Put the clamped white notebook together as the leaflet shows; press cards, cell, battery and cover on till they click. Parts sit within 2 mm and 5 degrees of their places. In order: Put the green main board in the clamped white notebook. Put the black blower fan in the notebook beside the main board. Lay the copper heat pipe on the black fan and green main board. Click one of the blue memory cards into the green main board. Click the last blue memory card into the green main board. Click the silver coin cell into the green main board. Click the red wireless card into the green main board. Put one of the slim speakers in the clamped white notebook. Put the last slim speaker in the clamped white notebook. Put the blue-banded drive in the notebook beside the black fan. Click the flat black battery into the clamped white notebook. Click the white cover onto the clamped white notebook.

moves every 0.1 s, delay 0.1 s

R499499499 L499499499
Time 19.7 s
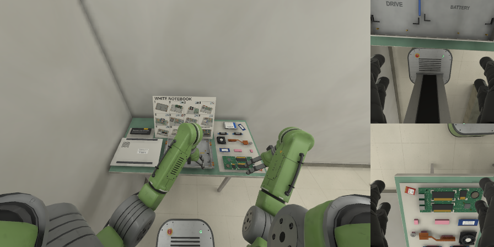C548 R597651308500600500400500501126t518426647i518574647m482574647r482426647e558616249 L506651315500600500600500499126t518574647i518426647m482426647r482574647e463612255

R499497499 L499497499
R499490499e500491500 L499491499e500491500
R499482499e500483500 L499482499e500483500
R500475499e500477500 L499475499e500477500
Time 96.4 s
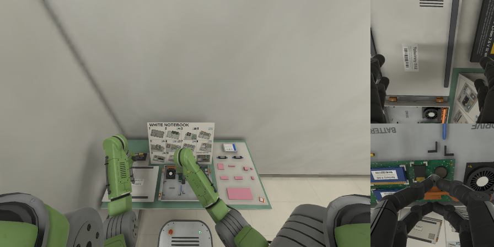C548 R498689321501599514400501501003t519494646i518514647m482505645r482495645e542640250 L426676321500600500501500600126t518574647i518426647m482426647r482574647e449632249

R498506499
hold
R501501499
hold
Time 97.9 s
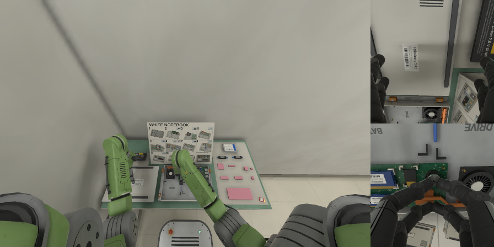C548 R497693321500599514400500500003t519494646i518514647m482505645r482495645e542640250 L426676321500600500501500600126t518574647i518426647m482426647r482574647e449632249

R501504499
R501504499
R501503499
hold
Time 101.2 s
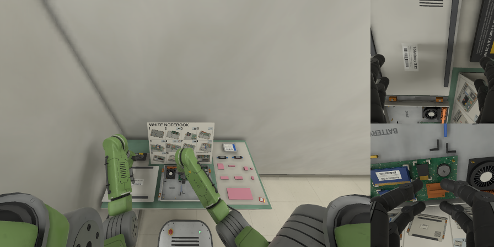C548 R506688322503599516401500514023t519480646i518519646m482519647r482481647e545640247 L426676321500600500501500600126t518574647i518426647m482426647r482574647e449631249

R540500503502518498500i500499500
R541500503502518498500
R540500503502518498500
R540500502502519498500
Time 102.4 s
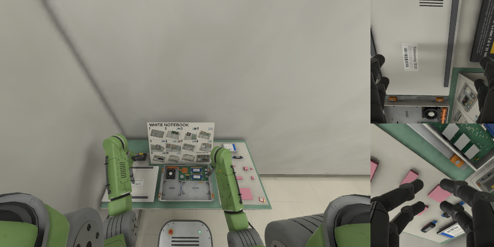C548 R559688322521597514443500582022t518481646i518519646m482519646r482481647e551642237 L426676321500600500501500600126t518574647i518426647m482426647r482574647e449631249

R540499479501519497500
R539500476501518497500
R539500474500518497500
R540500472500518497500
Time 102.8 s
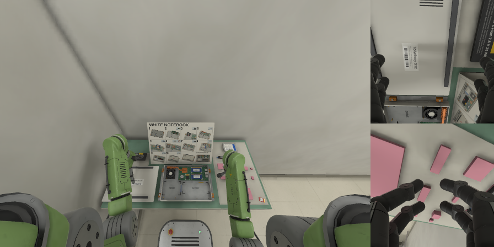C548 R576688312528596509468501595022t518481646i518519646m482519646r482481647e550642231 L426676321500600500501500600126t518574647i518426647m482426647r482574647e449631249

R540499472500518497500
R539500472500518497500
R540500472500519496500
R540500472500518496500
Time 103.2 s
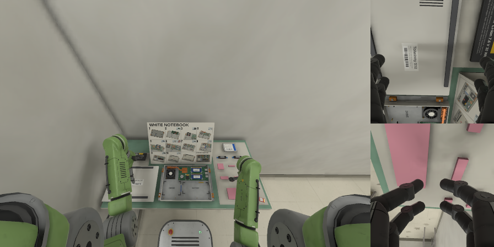C548 R593688300532595501495501600022t518481646i518519646m482519646r482481647e547642229 L426676321500600500501500600126t518574647i518426647m482426647r482574647e449631249

R539500473500518497500
R536500475500517497500
R532502478500515497500
R524508483500510498500
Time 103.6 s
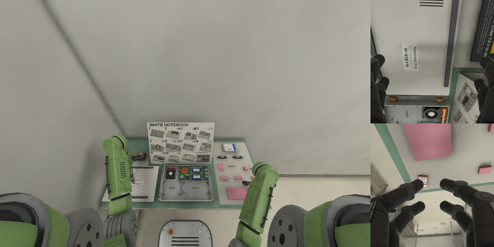C548 R610688289535593492521500598022t518481646i518519646m482519646r482481647e546642231 L426676321500600500501500600126t518574647i518426647m482426647r482574647e449631249

R515514489500507499500
R508513495
R502510498
R500505499500500499500
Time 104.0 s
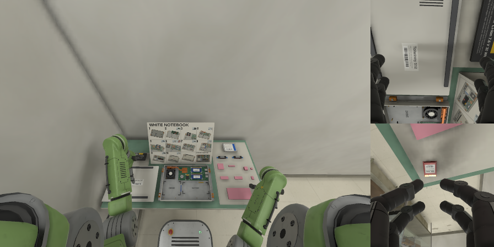C548 R616693285535593489530500595022t518481646i518519646m482519646r482481647e546643232 L426676321500600500501500600126t518574647i518426647m482426647r482574647e448631249

hold
hold
R500500499
hold
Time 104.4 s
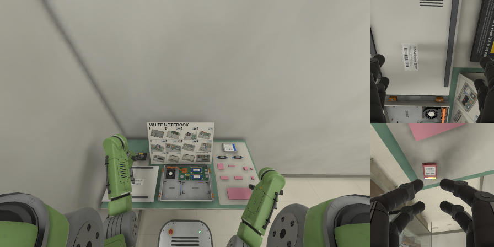C548 R616694285536593489530500595022t518481646i518519646m482519646r482481647e546643232 L426676321500600500501500600126t518574647i518426647m482426647r482574647e449631249

hold
R499503498
R499507498t500505499i500493498m500492498r500508498
R499508498t500501500i500499500m500499500r500501500
R499507498t500507498i500491497m500490497r500510497
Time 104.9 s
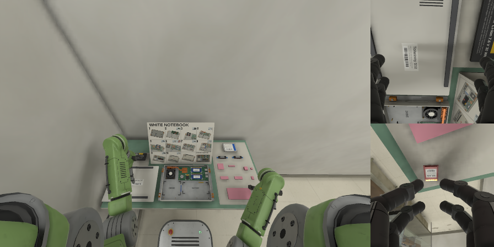C548 R615696284536593489530500595017t518483646i518516646m482516646r482484646e545644231 L426676321500600500501500600126t518574647i518426647m482426647r482574647e449631249

R500506498t500498501i500503501m500503501r500497501
R500504499r500497501
hold
Rt500499500
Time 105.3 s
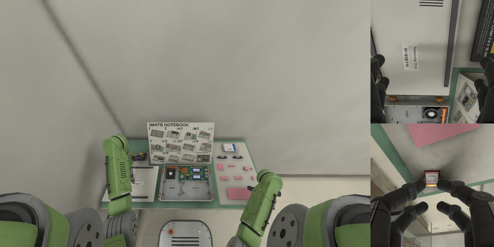C548 R615699284536593489530500595018t518483647i518517646m482516646r482483646e545644231 L426676321500600500501500600126t518574647i518426647m482426647r482574647e449631249

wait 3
Rt500503500i500498500m500497500r500503500
Rt500505500i500496500m500495500r500505500
Rt500505500i500496500
Rt500505500i500496500m500495500r500505500
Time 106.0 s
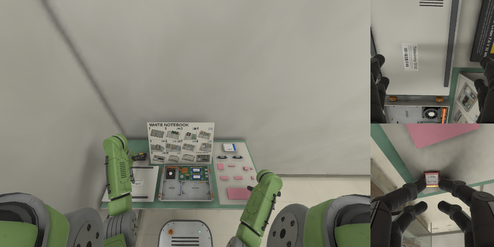C548 R615699284536593489530500595012t518487647i518515646m482514647r482486647e545644231 L426676321500600500501500600126t518574647i518426647m482426647r482574647e449631249

Rt500505500i500496500m500495500r500505500
Rt500505500i500496500m500495500r500505500
Rt500505500i500501500m500495500r500505500
Rt500505500m500495500r500505500
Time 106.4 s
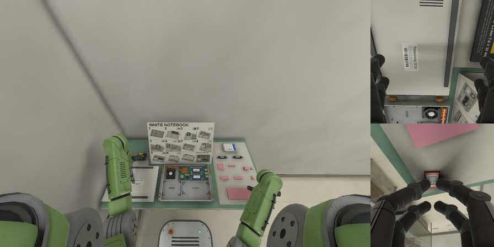C548 R615699284536593489530500595006t518491647i518513647m482509647r482492647e545644231 L426676321500600500501500600126t518574647i518426647m482426647r482574647e449632249

Rt500505498i500492497m500494497r500507497
Rt500514492i500476489m500480489r500520489
Rt500523485i500463479m500468478r500532478
Rt500526483i500461475m500465475r500535475
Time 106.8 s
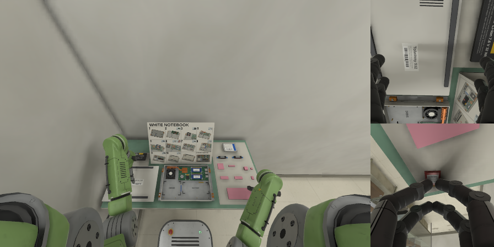C548 R615699284536593489530500595002t518494646i518512646m482505645r482495645e545644231 L426676321500600500501500600126t518574647i518426647m482426647r482574647e449631249

R500499499t500521488i500468482m500472483r500528483
R500494499t500522487m500472482r500528482
R500487499t500520488i500469482m500473483r500527483
R500479500t500514493i500477489m500482490r500518490
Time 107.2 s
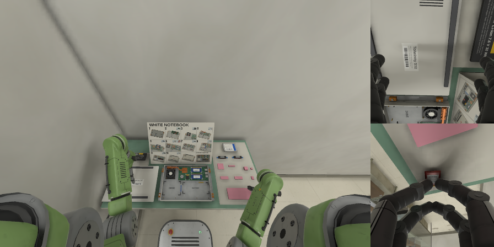C548 R615696284536593489530500595002t518494646i518512647m482505645r482495645e545644231 L426676321500600500501500600126t518574647i518426647m482426647r482574647e449631249

R497475502500499500500t500512494i500480491m500484492r500516492
R485480509500493500500
R473488517500487500500t500514493i500478489m500482490r500518490
R466494522500484500500t500516491i500474486m500478487r500522487
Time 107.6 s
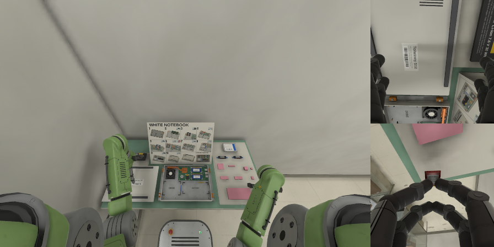C548 R609688289537593493520500598002t518494646i518512647m482505645r482495646e545642229 L426676321500600500501500600126t518574647i518426647m482426647r482574647e449631249

R463498524500482501500t500519490i500471484m500475485r500525485
R462500525500481501500t500521488i500467481m500471482r500529482
R462500525500481500500t500524486i500464477m500468479r500532479
R462500526500481500500t500526483i500461473m500466475r500534475
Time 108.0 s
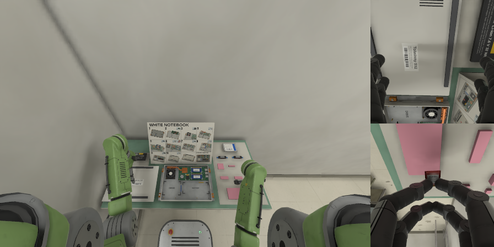C548 R593687300538592502493501600002t518494646i518512647m482505645r482495645e547642226 L426676321500600500501500600126t518574647i518426647m482426647r482574647e449631249

R462500526501481501500
R462500526501481501500m500466476
R462500525500481501500i500461474r500534476
R462500524500481501500
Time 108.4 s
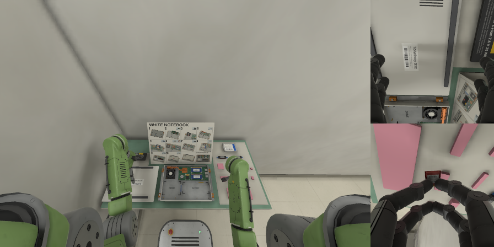C548 R576687312536593513465501594002t518494646i518512647m482505645r482495645e550642228 L426676321500600500501500600126t518574647i518426647m482426647r482574647e449631249

R462500524501481501500
R462500521501481501500
R463500517500481501500
R463500512500481501500
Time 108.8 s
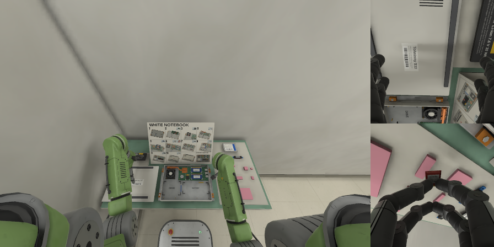C548 R560687321531593522440501580002t518494646i518512647m482505645r482495645e552643232 L426676321500600500501500600126t518574647i518426647m482426647r482574647e449631249

R462499508500481501500
R462499504500481501500
R463500500501481501500
R463500497501481501500
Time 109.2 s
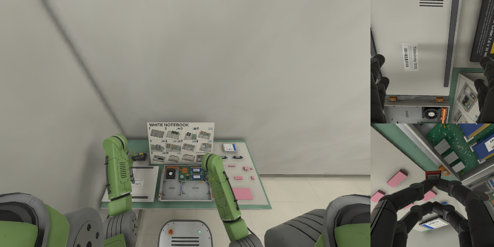C548 R543687324523593530420500560002t518494646i518512647m482505645r482495645e552643233 L426676321500600500501500600126t518574647i518426647m482426647r482574647e449631249

R463500495500481501500
R463499494500481501500
R463499494500481500500
R463500494500481501500
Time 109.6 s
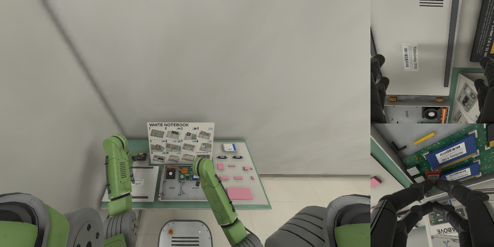C548 R526687322514593535406501535002t518494646i518512647m482505645r482495645e553643233 L426676321500600500501500600126t518574647i518426647m482426647r482574647e449631249

R464500494500482501500
R466499494500483501500
R469499495500485501500
R476502496500487501500t500523486i500463476m500469479r500531479
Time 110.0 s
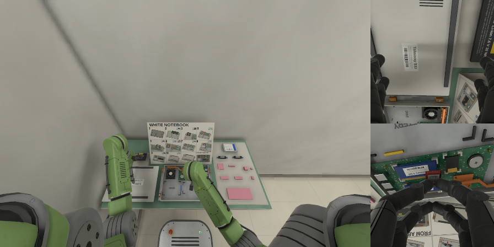C548 R511687320504593537401500510002t518494646i518512647m482505645r482495645e553643235 L426676321500600500501500600126t518574647i518426647m482426647r482574647e449631249

R482505496500490500500t500521488i500466479m500472482r500528482
R490506498500495500500t500518490i500470483m500475485r500525485
R496507499500498501500t500512495i500479490m500484492r500516492
R500505499500499501500
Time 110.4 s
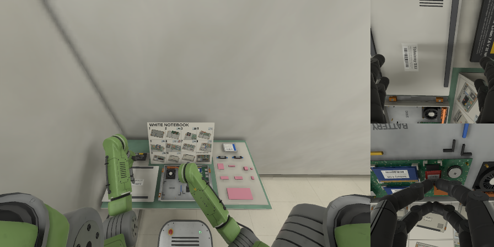C548 R506690320500593537400500501002t518494646i518512647m482505645r482495645e552644236 L426676321500600500501500600126t518574647i518426647m482426647r482574647e449631249

R501502499t500512494
Ri500480490
hold
hold
R501501498
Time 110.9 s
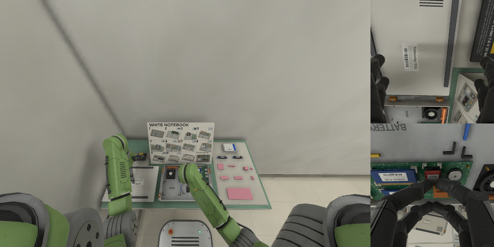C548 R506691320500593537400500500002t518494646i518512647m482505646r482495646e552644236 L426676321500600500501500600126t518574647i518426647m482426647r482574647e449631249

R501502498500501501500
R501503498
R501503499501501501500
R501504499
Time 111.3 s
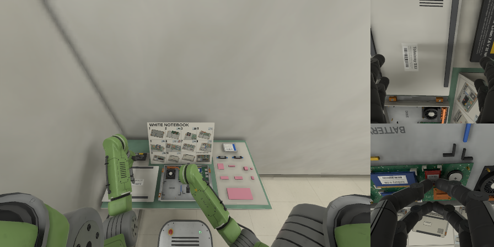C548 R506692320499593538400499502002t518494646i518512647m482505646r482495646e553644235 L426676321500600500501500600126t518574647i518426647m482426647r482574647e449631249

R501504499
hold
R501502499t500515492i500476488m500480489r500520489
Rt500518490i500473485m500476486r500524486
Rt500521488i500469482m500473483r500527483
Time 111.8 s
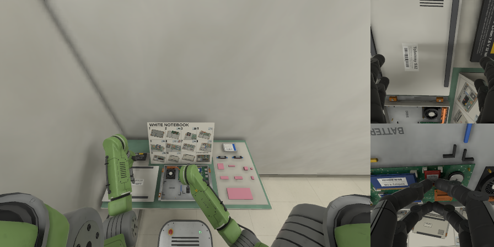C547 R506693320499593538400498502002t518494646i518511647m482505645r482495645e553644235 L426676321500600500501500600126t518574647i518426647m482426647r482574647e449632249

R501503499t500524485i500464477m500468478r500532478
R501504499t500526483i500461474m500465475r500534475
R501506499
R501508499m500466476
R501510499
R501512499
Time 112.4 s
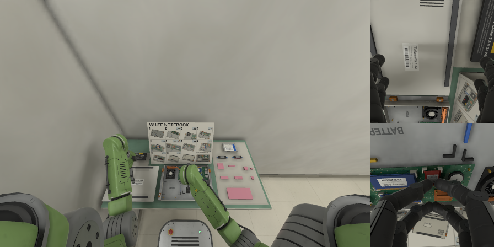C547 R505693320499592538400498502002t518493646i518511647m482505645r482495645e553644236 L426676321500600500501500600126t518574647i518426647m482426647r482574647e449632250

R502514499
R502516499
R502516499499500499500
R502517499
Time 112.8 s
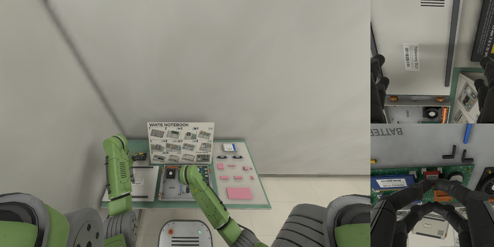C547 R505693321498592538400498502002t518493646i518511647m482505645r482495645e553644237 L426676321500600501501499600126t518574647i518426647m482426647r482574647e449632251

R502516499
R502513499
R502509499
R502505499
